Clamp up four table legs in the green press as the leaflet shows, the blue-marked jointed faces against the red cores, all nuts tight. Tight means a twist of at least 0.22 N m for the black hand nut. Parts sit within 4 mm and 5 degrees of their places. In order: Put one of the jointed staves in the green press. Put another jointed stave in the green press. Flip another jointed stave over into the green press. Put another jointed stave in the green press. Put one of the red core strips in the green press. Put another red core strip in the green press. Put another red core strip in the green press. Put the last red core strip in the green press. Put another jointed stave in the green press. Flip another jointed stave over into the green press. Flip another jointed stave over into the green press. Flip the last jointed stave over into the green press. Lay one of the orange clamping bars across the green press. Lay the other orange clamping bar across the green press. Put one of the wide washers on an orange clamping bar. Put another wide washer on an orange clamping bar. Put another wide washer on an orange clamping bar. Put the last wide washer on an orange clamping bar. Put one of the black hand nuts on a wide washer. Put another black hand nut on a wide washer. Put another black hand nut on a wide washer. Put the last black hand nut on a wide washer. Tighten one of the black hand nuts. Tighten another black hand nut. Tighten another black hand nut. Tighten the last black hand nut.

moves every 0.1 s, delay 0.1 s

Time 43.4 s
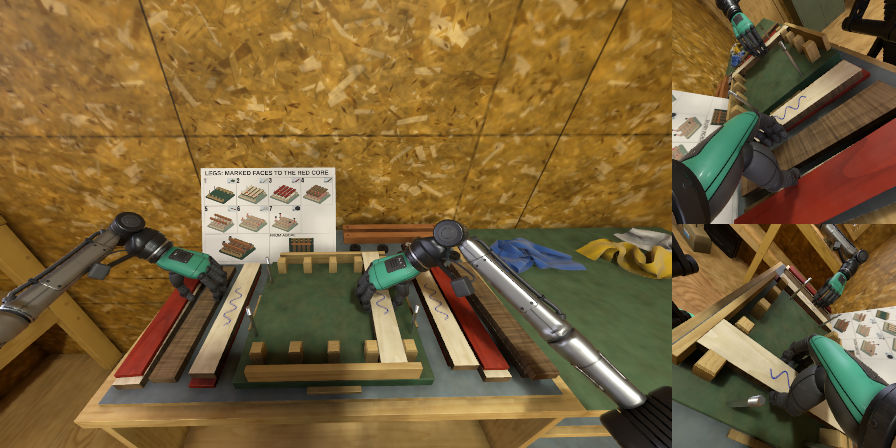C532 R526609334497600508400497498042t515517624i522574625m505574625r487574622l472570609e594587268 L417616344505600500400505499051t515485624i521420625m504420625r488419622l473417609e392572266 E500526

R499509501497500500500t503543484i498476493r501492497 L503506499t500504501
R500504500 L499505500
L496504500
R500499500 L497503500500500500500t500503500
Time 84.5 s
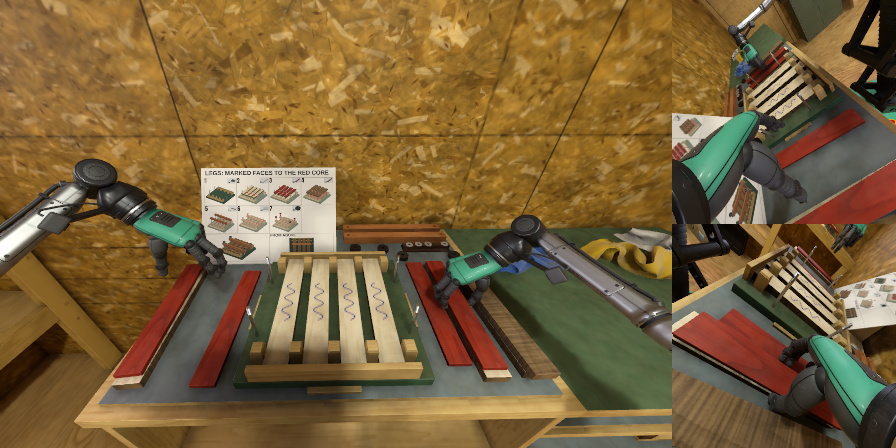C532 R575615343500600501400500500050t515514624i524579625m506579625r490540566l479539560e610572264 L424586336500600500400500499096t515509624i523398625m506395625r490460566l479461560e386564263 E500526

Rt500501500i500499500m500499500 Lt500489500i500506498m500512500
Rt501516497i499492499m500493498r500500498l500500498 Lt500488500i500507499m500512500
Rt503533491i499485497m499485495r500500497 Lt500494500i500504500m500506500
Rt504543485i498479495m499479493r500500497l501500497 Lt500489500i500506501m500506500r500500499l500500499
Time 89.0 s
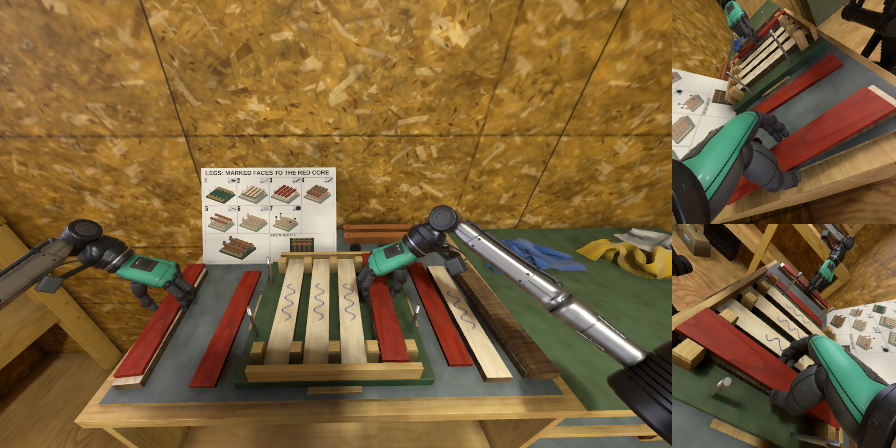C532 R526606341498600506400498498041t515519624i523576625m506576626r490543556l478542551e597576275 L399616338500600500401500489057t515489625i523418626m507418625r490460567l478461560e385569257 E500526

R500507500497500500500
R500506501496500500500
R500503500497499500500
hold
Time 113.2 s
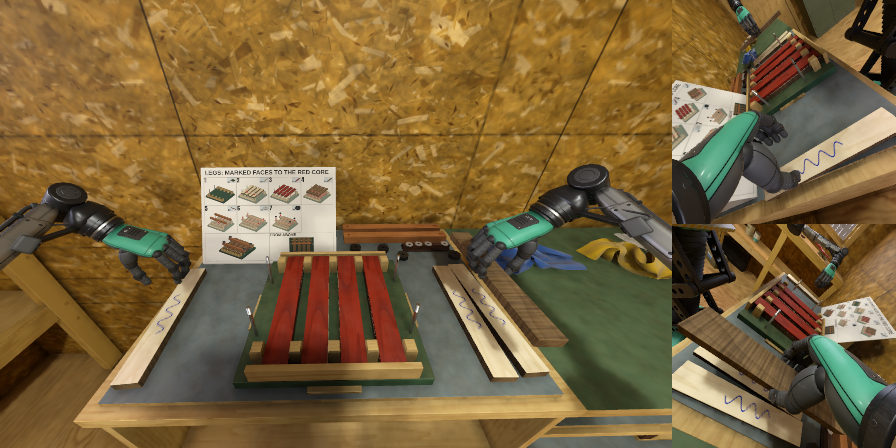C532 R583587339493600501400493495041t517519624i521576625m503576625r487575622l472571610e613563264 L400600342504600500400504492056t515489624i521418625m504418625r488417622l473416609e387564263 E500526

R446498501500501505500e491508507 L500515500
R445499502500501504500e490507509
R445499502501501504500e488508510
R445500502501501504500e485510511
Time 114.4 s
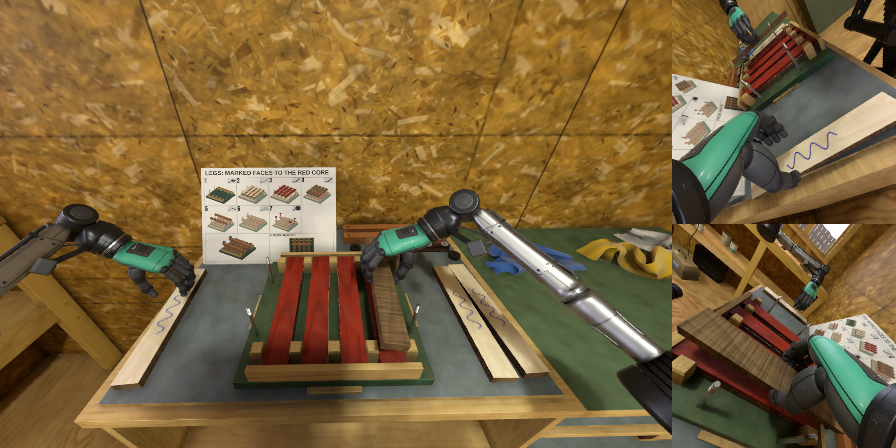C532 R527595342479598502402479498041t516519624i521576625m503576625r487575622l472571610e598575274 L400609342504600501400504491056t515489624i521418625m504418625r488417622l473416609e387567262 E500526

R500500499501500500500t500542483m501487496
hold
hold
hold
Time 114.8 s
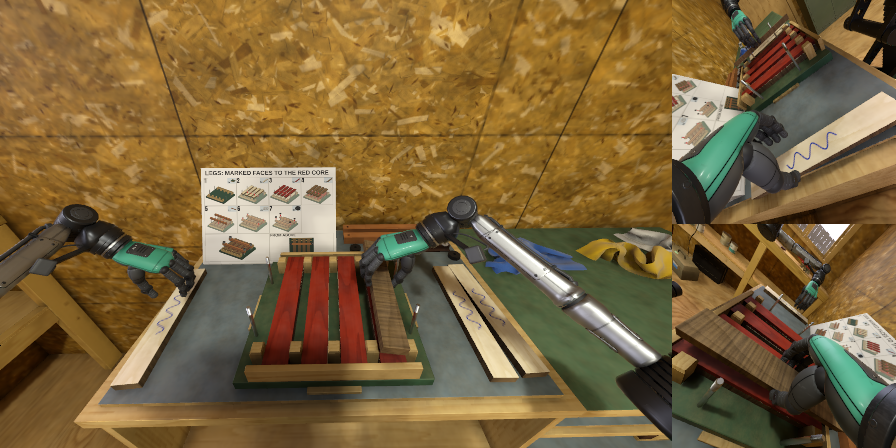C532 R526597342478598503402478498041t515519624i521576625m504576625r487576622l472571610e598576273 L399609342504600501400504491056t515489624i521418625m504418625r488417622l473416609e387567262 E500526

R500500501500498500500 L501507500
R499501502500496499500 L501514500
R499504502 L500520500
R500508501499499500500 L499521499
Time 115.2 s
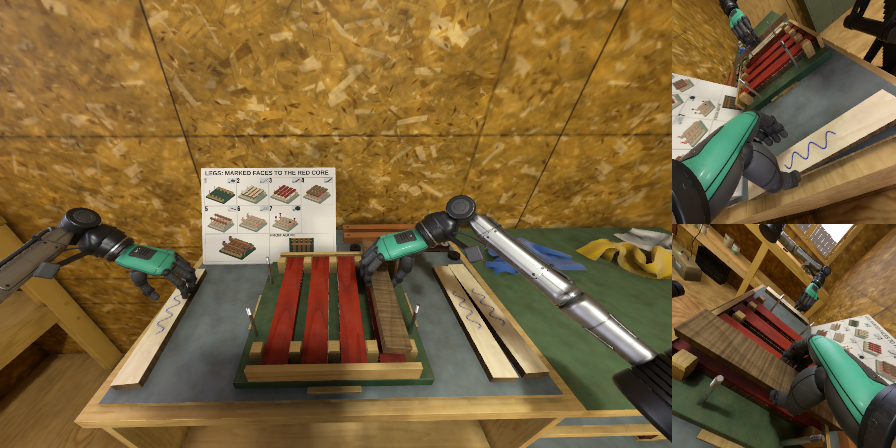C532 R526597342479598502402479496041t515519624i521575625m504576625r487576622l472571610e597576274 L400612342504600501400504491056t515489624i521418625m504418625r488417622l473416609e387568262 E500526

R500510500499500500500 L500518499
R501509499 L500512499
R503506499 L500505499
R505503499500500499500 L500502499499500501500
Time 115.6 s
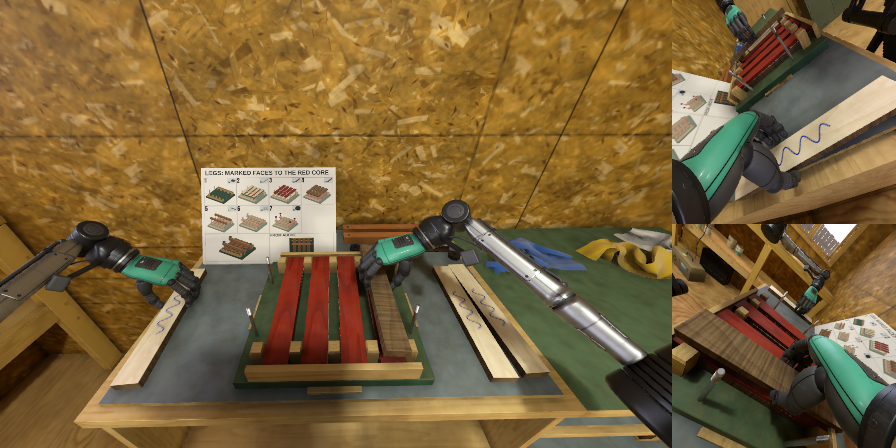C532 R526601342479598501402479495041t515519624i521575625m504576625r487576622l472571610e596577274 L400619342504600501400504491056t515489624i521418625m504418625r488417622l473416609e388570262 E500526

R502502500502500493500
R499504499503500487500 L501500500500500500500
R497505498502500487500 L500499500
R497505497501500490500
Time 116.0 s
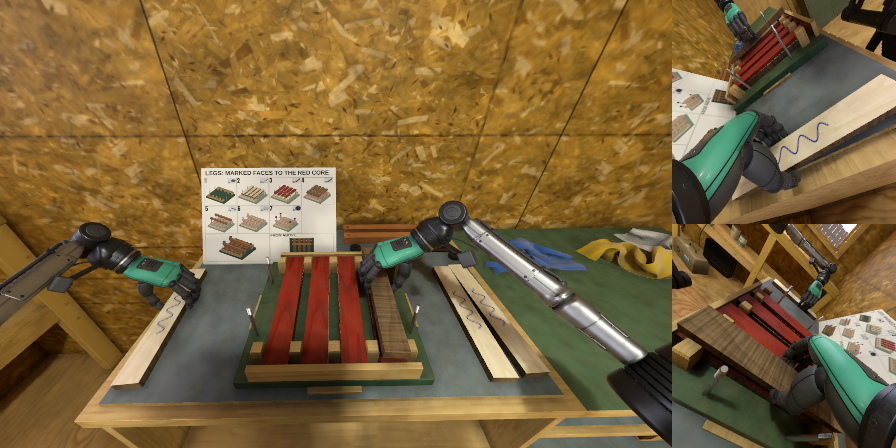C532 R527603343487599503401488495041t515520624i521576625m504576625r487576622l472571610e597576275 L400620342504600500400504491056t515489624i521418625m504418625r488417622l473416609e389570263 E500526

R499505498500500495500
R500503499498499498500
hold
R500500500
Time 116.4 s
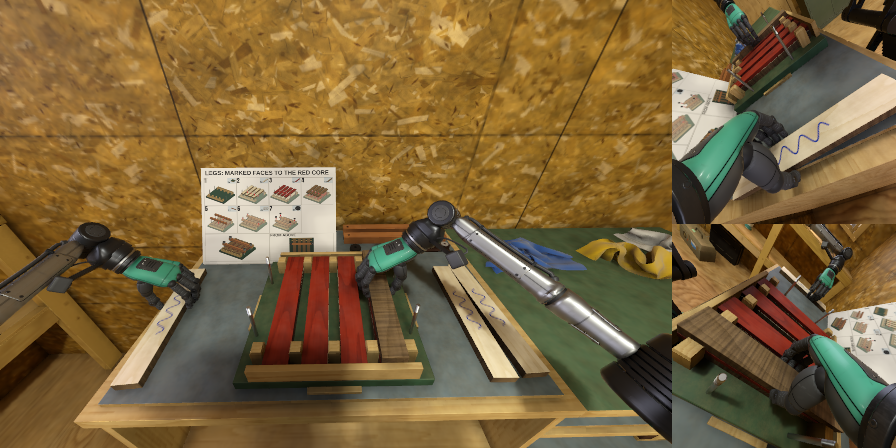C532 R526605342496600502400497495041t515520624i521576625m504576625r487576622l472571610e595575277 L400619342504600500400504491056t515489624i521418625m504418625r488417622l473416609e389570262 E500526

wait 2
R500500500499500500500
Rt500532490i500480496m501489498r500495499 Lt500496500i500503500m500503500r500503500l500502500
Rt500511498i500493499m500496499r500498500 Lt500494500i500505500m500505500r500505500l500504500
Rt500499500i500501500m500501500r500501500l500501500 Li500505500m500505500r500505500l500504500
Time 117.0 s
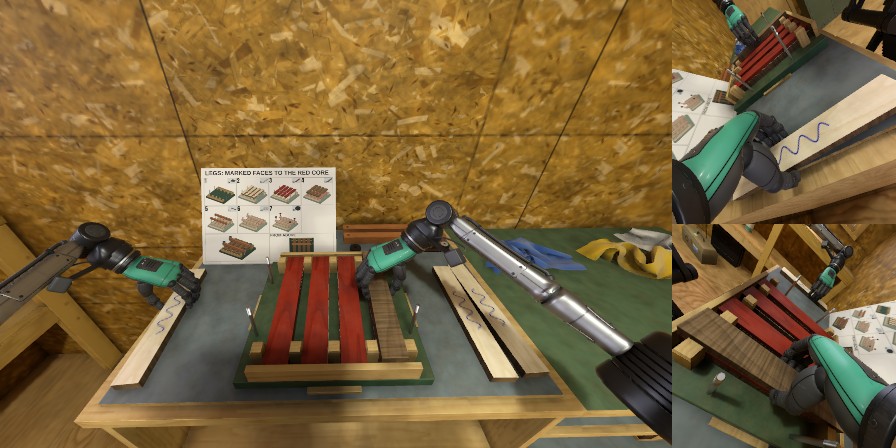C532 R526605342497600500400497496042t515519624i521576625m504576625r487576622l472571610e595575277 L400619342504600500400504491055t515488624i521418625m504418625r488417622l473416609e389570262 E500526

Ri500501500m500501500r500502500l500502500 Lt500496500i500505500m500505500r500505500l500504500
Rt500499500i500502500m500502500r500502500l500503500 Lt500501500i500505500m500505500r500505500l500504500
Rt500499500i500502500m500502500r500503500l500503500 Lt500494500i500504500m500502500r500506500l500506500
Rt500495500i500505500m500506500r500505500l500507500 Lt502476495i500510498m500504499r500504500
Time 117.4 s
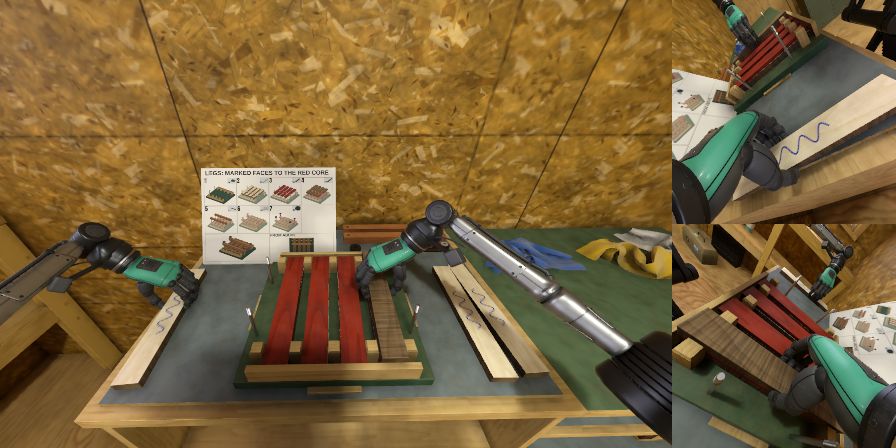C532 R526605342497600500400497495046t516517624i521578626m504578625r487578622l472573610e595575277 L400619342504600500400504491046t515485624i521424626m504424625r488424622l473422609e389570262 E500526

Rt499493500i500506500m500506500r500505500l501508500 Lt503459487i499518495m500508497r500505499
Rt499496500i500503500m500503500r500502500l500508500 Lt504456484i499521494m501510496r500506498
Ri500499500m500499500 Lt504457484i499524494m501513497r500507498l500501500
R501498500t500501500 L500498500m501514497l500502500
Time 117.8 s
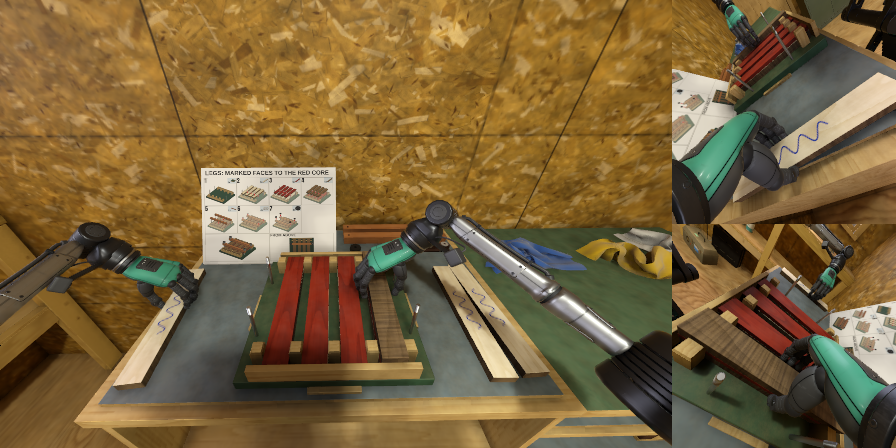C532 R526605342497600500400497495058t515511624i521584626m504584625r487583622l472583610e595575277 L400620342504600500400504491042t516481624i520424625m504424625r487425622l473426609e389570262 E500526

R501490500 L501488500t503458484r501506499l500502500
R501478499501500501500 L501476500i500525493
R500463498501500504500e505488503 L500460500
R500454497500500508500e506487502 L501448500
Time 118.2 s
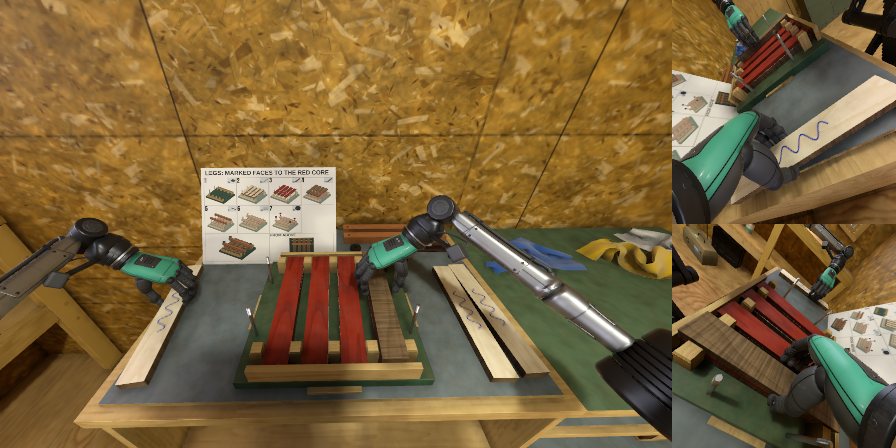C532 R526601342496600501400496495055t515512624i521582626m504582625r487582622l472584610e595574277 L400615342504600500400504491042t517481624i520424625m504425625r488425622l473428609e388569262 E500526

R499455495499500513500 L507443499500500497500
R498462494499500517500 L515444498500501493500
R497472493499500519500 L524450498500501488500
R497477494499500520500 L533456498500501484500e500496502
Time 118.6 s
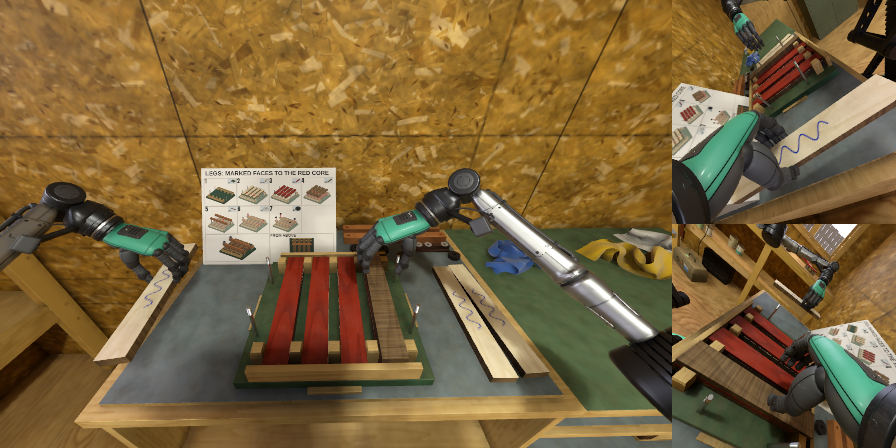C532 R525584340480598501402480495055t515512624i521582626m504582625r487582622l472584610e597571277 L402594342508600501401508491042t517481624i520424625m504425625r488425622l473428609e387563263 E500526

R497480493499500520500 L539466498500501481500t501458484m500513496
R497481493499500520500 L540473497500501480500
R496482493499500520500 L542477497501501479500
R496482494499500520500 L542478497501501479500
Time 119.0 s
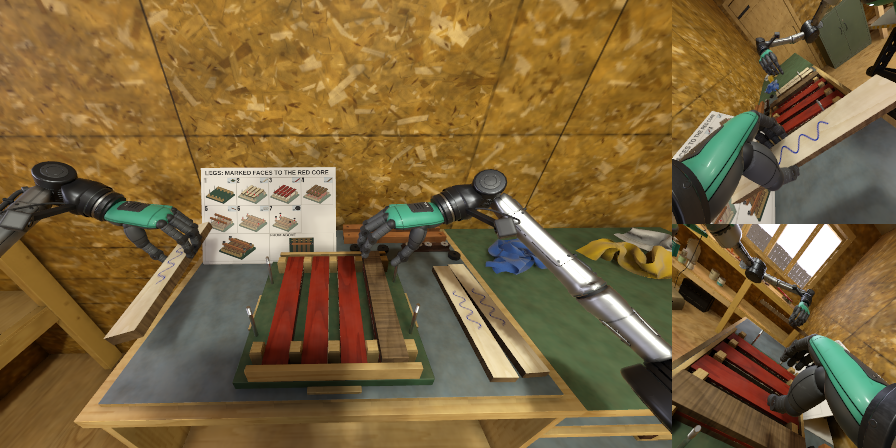C532 R523574337454589500412454495055t515512624i521582626m504582625r487582622l472584610e599576273 L418579341532595501405532493042t516481624i520425625m504425625r488425622l473428609e387564264 E500526

R496482494499500520500 L542479497500501479500
R496482493499500519500 L541480498500501480500
R496483493499500519500 L542480498501500480500
R496483493499500520500e495516490 L542480497501500479500e509518499
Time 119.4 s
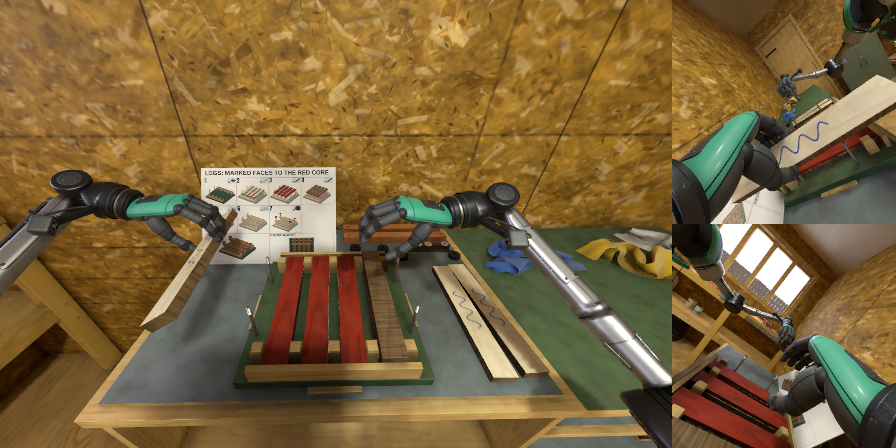C532 R521566335431572500428431496055t515512624i521582626m504582625r487582622l472584610e598582269 L436570340557582502418557495042t516481624i520425625m503425625r488425622l473428609e390570264 E500526

R496483493499500520500 L542480497501501479500
R496483493499500520500 L542480497501501479500
R496483494500500520500 L543480497501501479500
R495483494500500520500 L543480498500501479500
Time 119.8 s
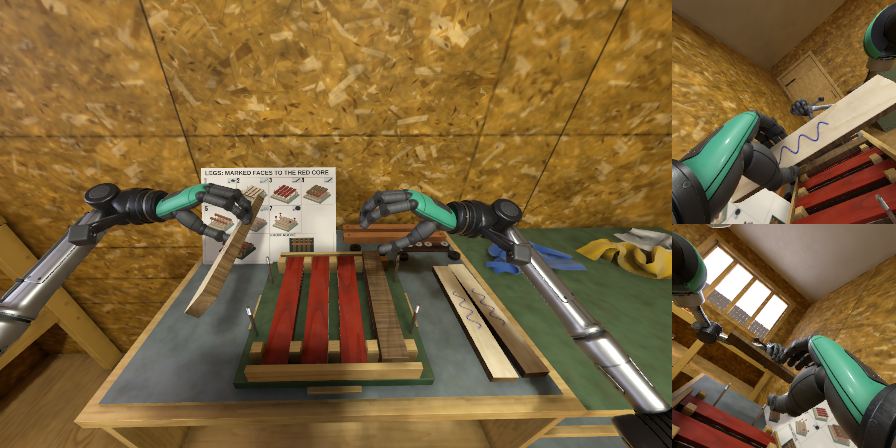C532 R518558332414551499449414497055t515512624i521582626m504582625r487582622l472584610e595589265 L454561339578562503438578496042t516481624i520425625m503425625r488425622l473428609e395579264 E500526

R495482493499500519500 L543480498500501480500e524522504
R495482493499500519500 L543481497501501480500e526521504
R495483493500500520500 L543480497501501479500e530522504
R494483494500500520500 L543481497501501479500t501457483
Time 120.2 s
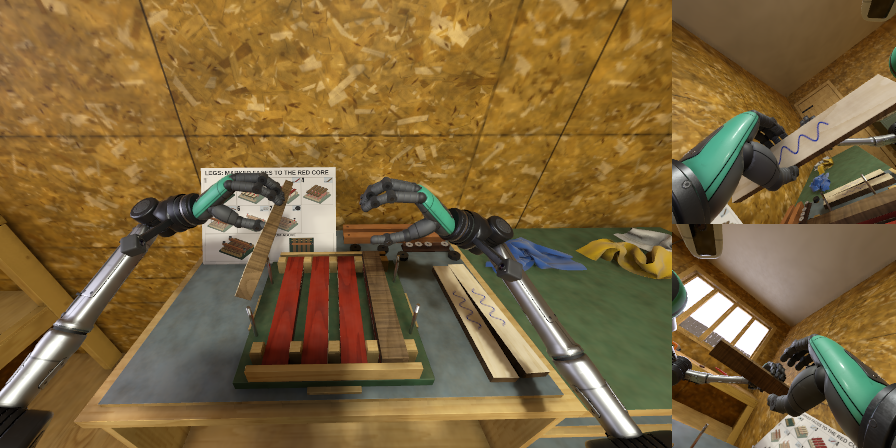C532 R516550330403526499474403497055t515512624i521582626m504582625r487582622l472584610e588597261 L473552339593537502463593498042t516481624i520425625m503425625r488425622l473428609e404588265 E500526

R494484494499499519500 L543481498501500480500
R495484494499500517500e465517493 L541482498501500481500e549522504
R496489495500500513500 L532486498500501485500e544517502
R498493496500500509500 L522490498500501490500
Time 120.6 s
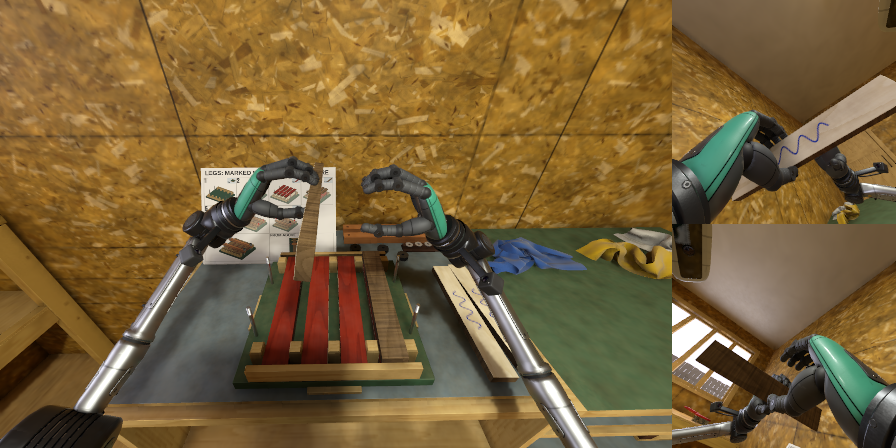C532 R514543327400499499501400498055t515512624i521582626m504582625r487582622l472584610e576604259 L491543338599510501490600500042t514481624i520425625m503425625r488424622l473428609e421597268 E500526

R499496498 L511495499500500495500
hold
R499499500500500500500
hold
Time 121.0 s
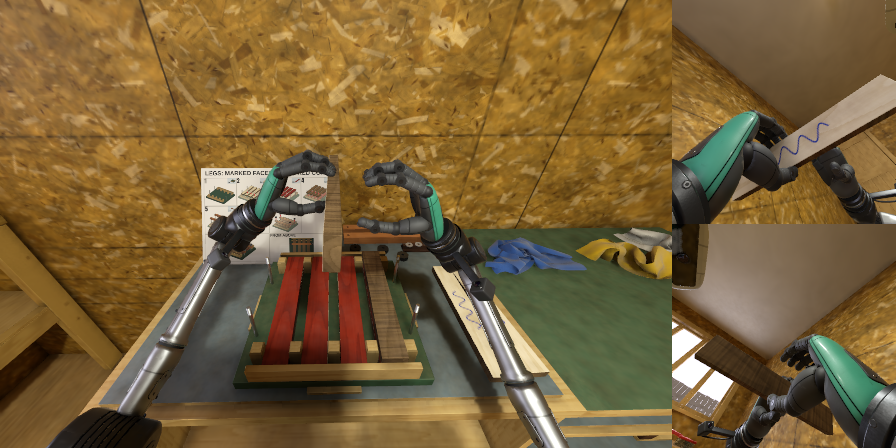C532 R513541327400491499509400498055t515512624i521582626m504582625r487582622l472584610e571606258 L497541338600500501500600500042t514481624i520425625m503425625r488424622l473428609e429599268 E500526

hold
hold
R494500499499501499500
R487499498497502499500
R480498498497502499500
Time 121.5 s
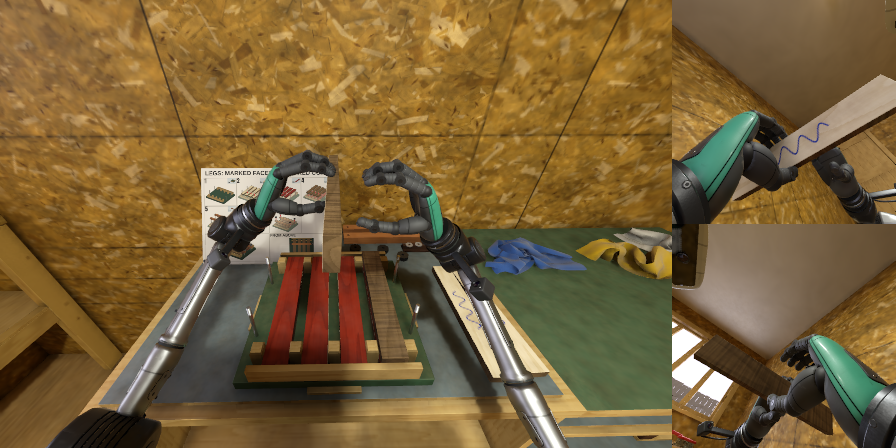C532 R512541327400492500508400499055t515512624i521582626m504582625r487582622l472584610e571607257 L497541338600501501499600500042t514481624i520425625m503425625r488424622l473428609e429599268 E500526

R477497499498502499500
R479497499
R485498499
R492500500 Lt504457484i500523494r500506499
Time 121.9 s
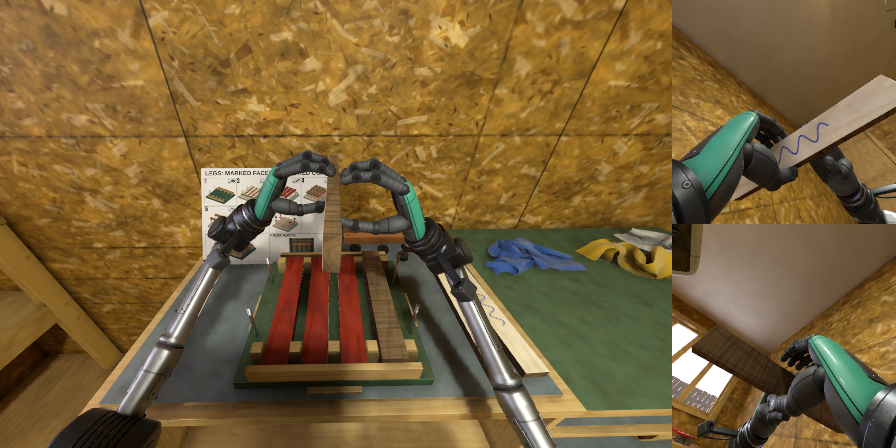C532 R504540326400493502507400501055t515512624i521582626m504582625r487582622l472584610e568607257 L497541338600501501499600500042t514481624i520425625m503425625r488424622l473428609e429599268 E500526

hold
hold
hold
Rt500505500i500495500m500495500r500495500l500497500
hold
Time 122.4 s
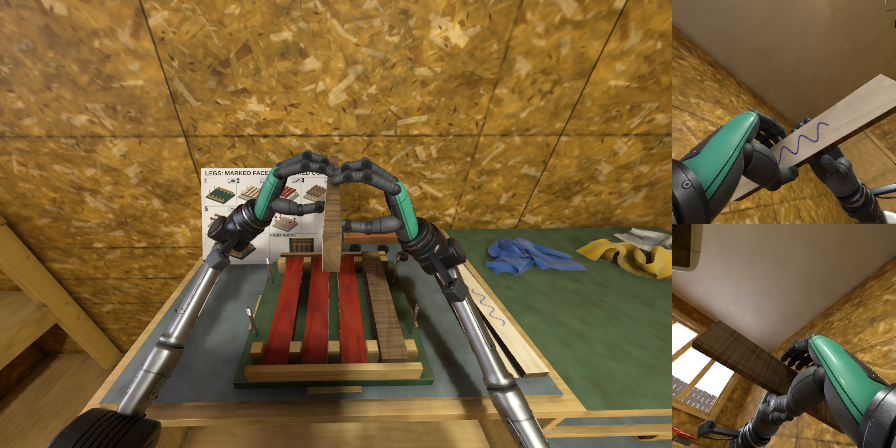C532 R502540327400493502507400501055t515512624i521582626m504582625r487582622l472584610e567607258 L497541338600501501499600500042t515481624i521425625m504425625r487424622l473428609e429599268 E500526

Rt500505500i500495500m500495500r500495500l500497499
Rt500504500i500494500m500495500r500495500l500497499
Rt500499500i500498500m500499500r500495500l500496500
Rt501515498i500493499m500497499r500498499l500494500
Rt503532492i500485497m501493498r501496499
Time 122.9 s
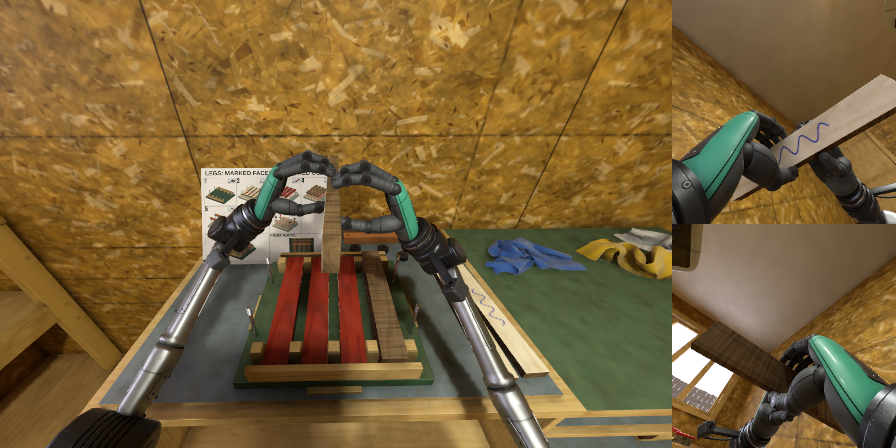C532 R502540327400493502507400501046t515515625i521576626m504576626r487576622l472579609e567607258 L497541338600501501499600500042t514482624i521425625m504425625r487424622l473428609e429599268 E500526

Rt504544484i499478494m501489497r501494499
Rt504541485m500488497
R500499499t504542484i499475493m500485496r500493499l500497500
Ri500474493
hold
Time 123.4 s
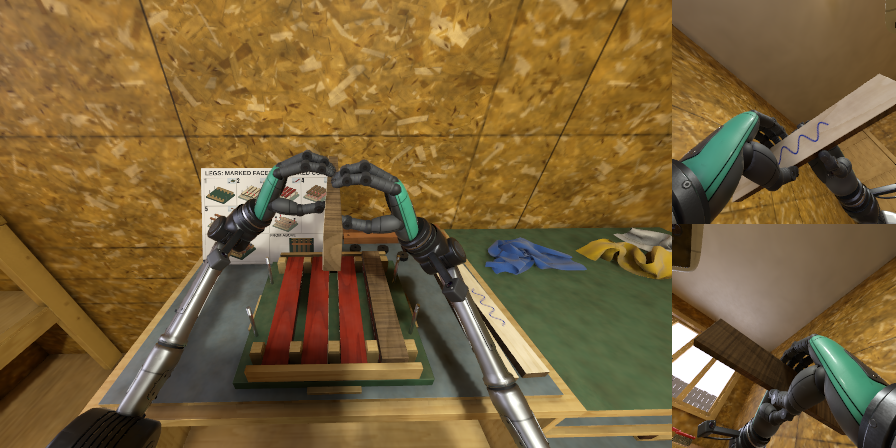C532 R502540327400493502507400501042t516519624i520576626m504576625r487576622l472573609e567607258 L497541338600501501499600500042t515481624i521425625m504425625r487425622l473428609e429599268 E500526

hold
Lt501477495i500512498m500507499r500503499
Lt501500500i500501500m500501500r500501500
Lt500501500i500499500m500499500r500499500l500499500
Lt499501500i500498500m500498500r500498500l500498500
L500500500t499500500i500497500m500497500r500497500l500497500
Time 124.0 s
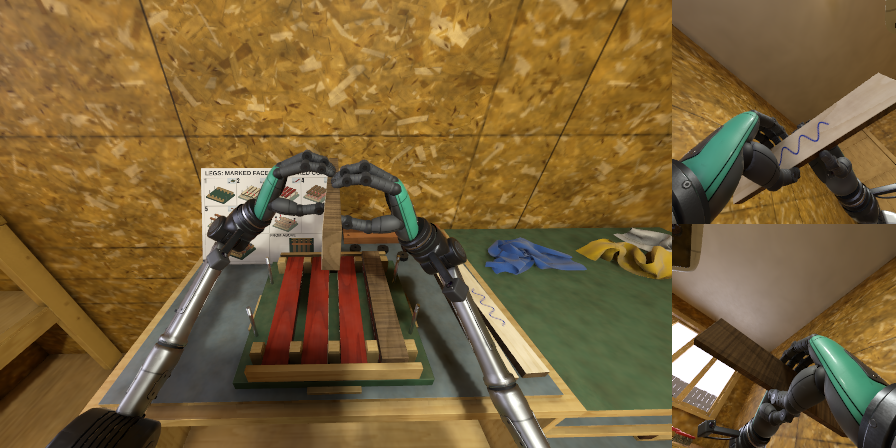C532 R502540326400493503507400501041t517519624i521576626m504576625r487576622l472571609e567607257 L496541338600501501499600500046t516485625i521424625m503424626r487425622l473428609e429599268 E500526

Rt502542483 Lt499501500i500497500m500497500r500496500l500496500
Lt499507499i500492500m500492500r500492500l501492500
Li500495500m500495500r500494500l501493500
Lt500503500i500498500m500498500r500498500l500493500
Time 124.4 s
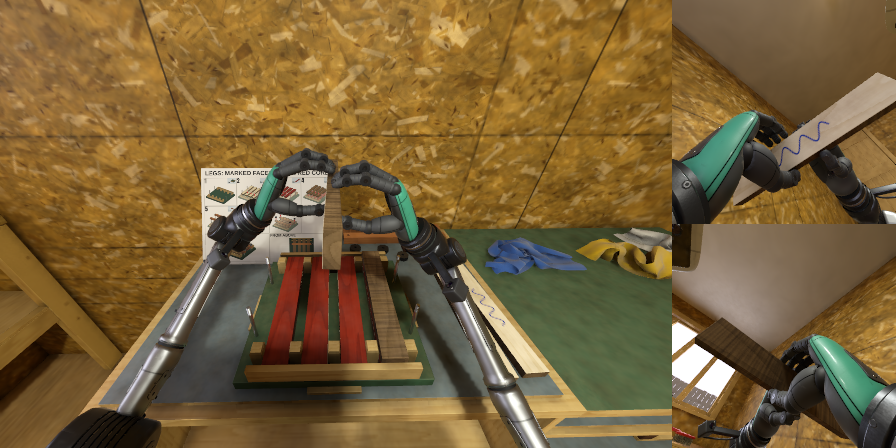C532 R502540326400493503507400501041t517519624i521576626m504575625r487575622l472571609e567607257 L496541338600500501500600500057t515489624i521418626m503418626r487417622l473421610e429599268 E500526

Lt500499500i500501500
R505500500 L494500500
R513502500500500499500t500542484r501493499 L484500500t500498500
R516506501500500494500e520496500 L472503500500500503500
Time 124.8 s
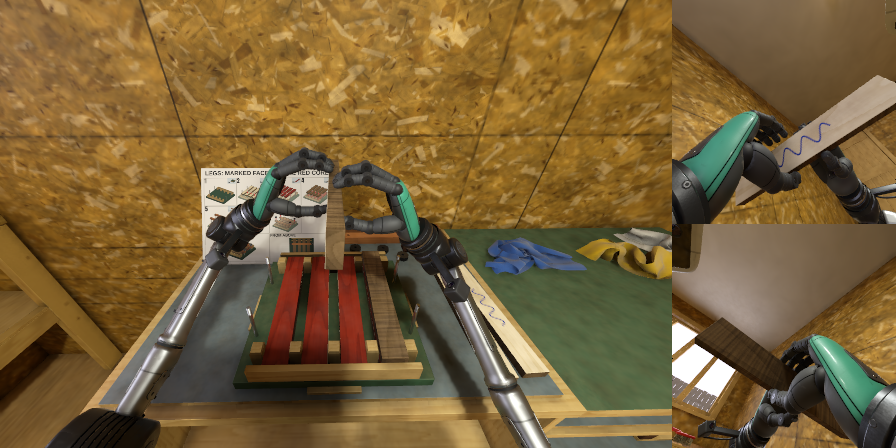C532 R503540327400493503507400502041t517519624i521576626m504575625r487575622l472571609e567607257 L495541338600501501499600500058t515490624i521417626m503417626r487417622l473415609e429599268 E500526

R512511502501500487500 L463507500500500508500
R507514503501499483500 L461511500500500514500
R503516504500499481500 L465514499500500518500
R501516504500500480500 L470516499500500519500e464481498
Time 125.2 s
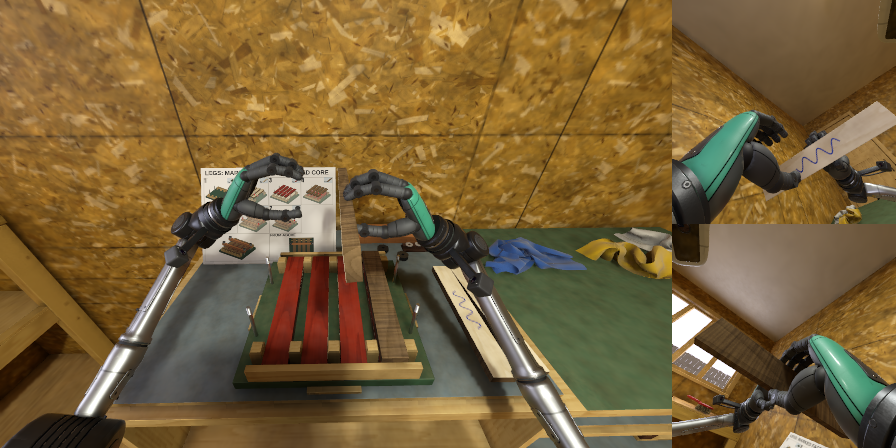C532 R508546327401511502489401501041t517519624i521575626m504575625r487575622l472571609e577604258 L481545338599514501486599500057t515489624i521417626m503417626r487417622l473415609e419597266 E500526

R500516504501500480500 L473517499500500520500
R500516504501500480500 L474517499500500520500
R500516504500500481500 L474517499500500520500m501500500
R500517504500500481500e520479510 L474517499499500520500
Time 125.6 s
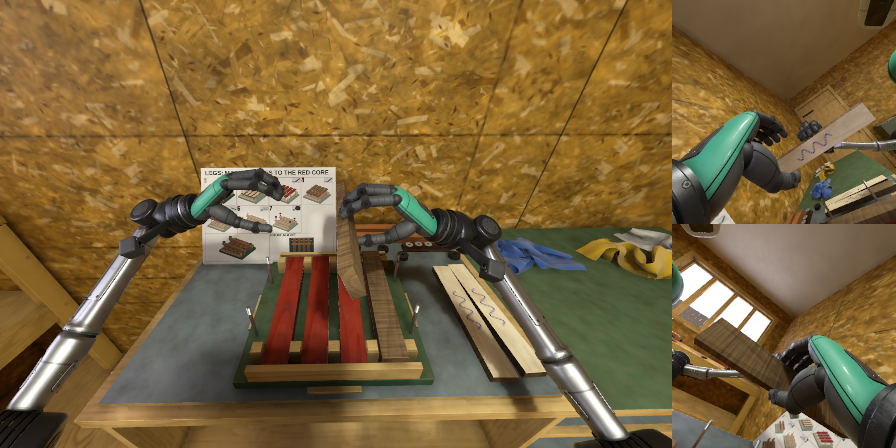C532 R508554329408538502462408501041t517519624i521575626m504575625r487575622l472571609e586597262 L469553337591541501459591499057t515489624i521417626m503417626r487417622l473415609e406589265 E500526

R500517504500500480500 L474517499500500520500
R500516504501500480500 L474518499500500521500
R500516504501500481500 L474517499500500521500
R499516504500500481500t499543483m501487496 L475517499499500520500
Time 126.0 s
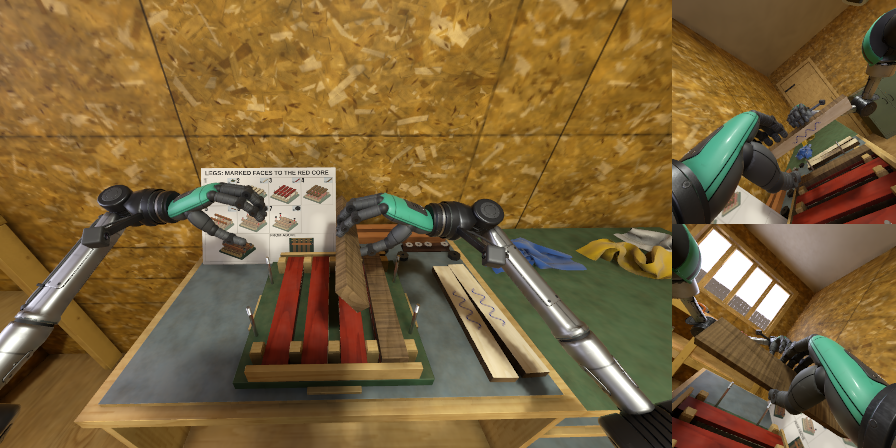C532 R508562331422562501438422501041t517519624i521575626m504575625r487575622l472571609e594589266 L458561337576565501435576499057t515489624i521417626m504417626r487417622l473415609e398582264 E500526

R499516504500499480500 L475518499500500520500
R499516504501499480500 L475518499500500520500
R499517504501500480500 L475518499500500520500
R499518504501500481500 L475518499500500520500e489483498
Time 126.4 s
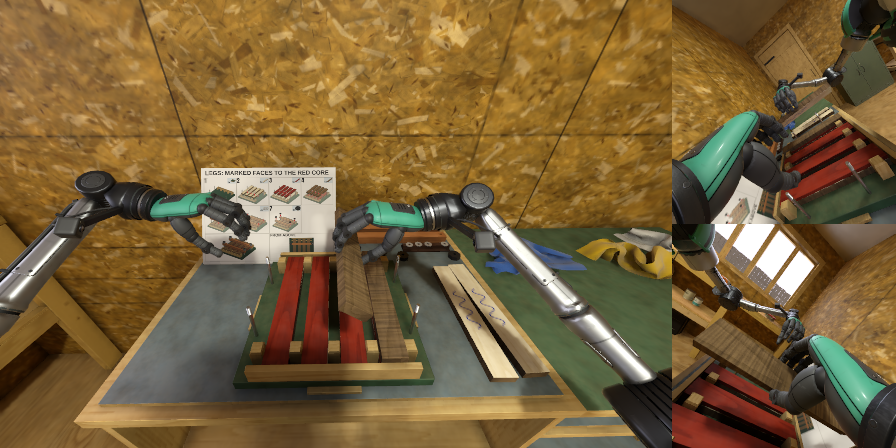C532 R508570333442581501419442500041t515519624i521575626m504576625r488576622l472571609e596582271 L446570337555583500417555498057t515489624i521417626m504417626r487417622l473415609e392575264 E500526

R499519504500500481500 L475518500500500520500
R498523504500500481500 L475518500500499520500
R498530504501500481500 L476519499500499520500
R498537503501500484500 L476519499500500520500
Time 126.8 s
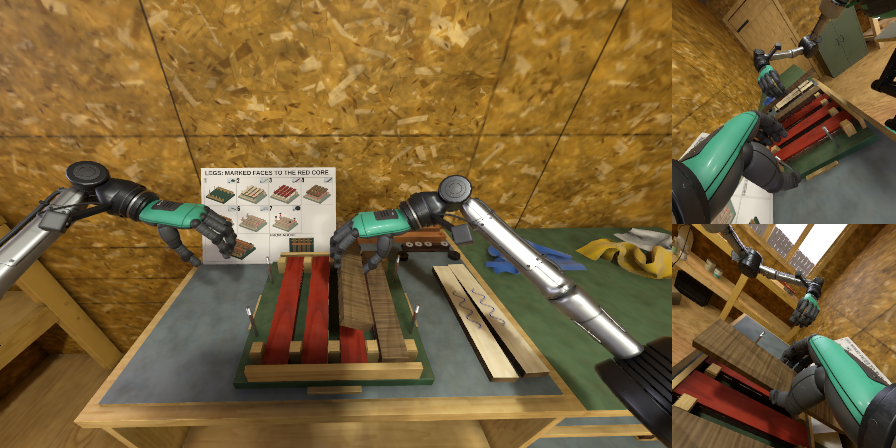C532 R509580335466594500406466500041t515519624i521575626m504576625r488576622l472571609e595576276 L435578337530595500405530498057t515489624i521417626m504417626r487417622l473415609e389569263 E500526

R499540502501500490500e498502500 L477519499500500520500
R500535500500500495500 L480516499500500517500
R501524499 L485511499500500513500
R500513499 L491506499500500508500
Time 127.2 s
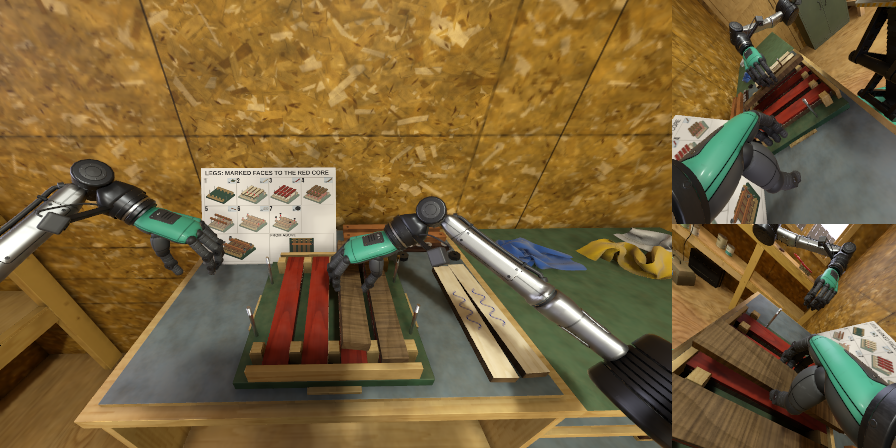C532 R509596336479598501402479500041t515519624i521575626m504576625r488576622l472571609e593577277 L424586336503600500400503498057t515489624i521417626m504417626r487417622l473415609e387565262 E500526

hold
R500500500 L499501500
L500500500
hold
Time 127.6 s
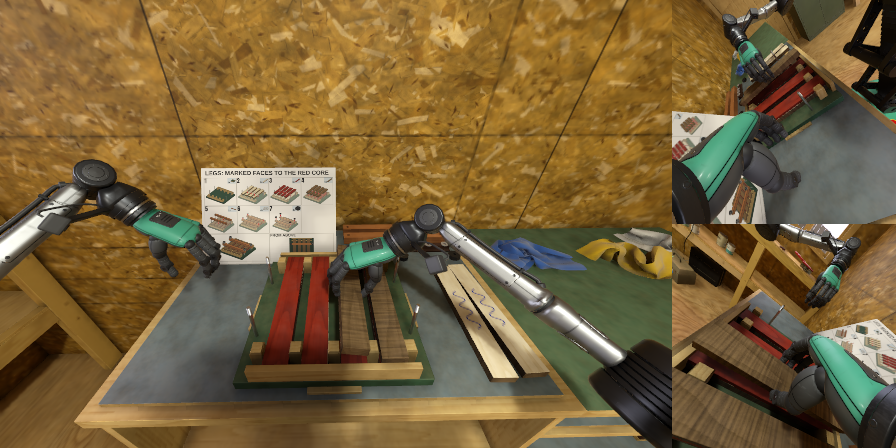C532 R509598336479598501402479500041t515519624i521575626m504576625r488576622l472571609e593578276 L423587336500600500400500498057t515489624i521417626m504417626r487417622l473415609e387565262 E500526

Rt502542484i499475493r501492498
hold
hold
R500498500503500499500
R499497500504500499500
